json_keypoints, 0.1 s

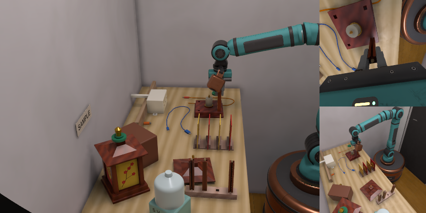R 556 -156 932, 0 0 -100, -98 21 0, 18. Camera 984 1448 1723, -7 -88 -46, -99 10 -5
{"arm": {"points": [556.4, -155.9, 1052.2, 575.0, -160.0, 932.2, 537.7, -152.0, 932.2]}}

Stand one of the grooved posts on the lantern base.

{"arm": {"points": [556.3, -156.4, 1053.5, 579.6, -161.5, 933.5, 532.9, -151.5, 933.5]}}
